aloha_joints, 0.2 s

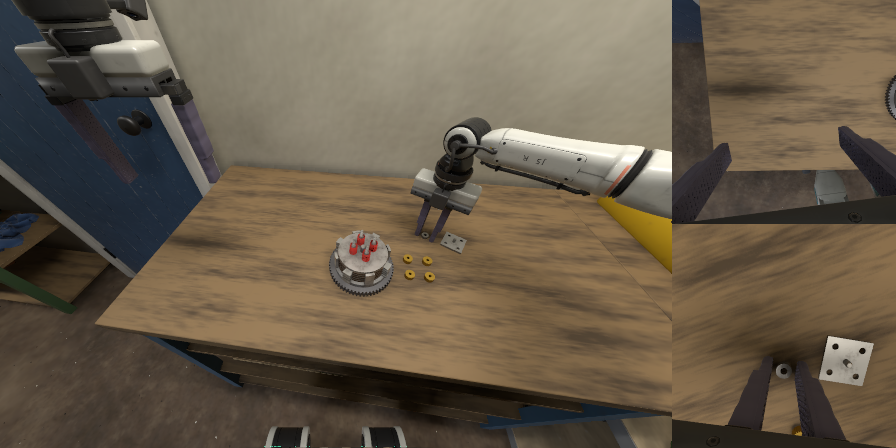R joints 90 38 -97 79 -89 83 -104, 546 -238 13, 0 0 -100, -57 -82 0, 28. L joints 140 42 -125 90 -56 93 -143, 463 269 252, 0 0 -100, 0 -100 0, 128. Torso joints 305. Base. Head 0 46. Camera 151 0 455, 70 0 -72, 0 -100 0
[2.435, 0.738, -2.179, 1.568, -0.973, 1.620, -2.490, 1.00, 1.573, 0.665, -1.696, 1.376, -1.548, 1.449, -1.819, 0.22, 0.305, 0.000, 0.000, 0.000, -0.001, 0.799]

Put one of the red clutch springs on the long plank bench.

[2.435, 0.739, -2.179, 1.569, -0.973, 1.620, -2.490, 1.00, 1.627, 0.668, -1.671, 1.385, -1.519, 1.514, -1.816, 0.22, 0.305, 0.000, 0.000, 0.000, -0.001, 0.796]
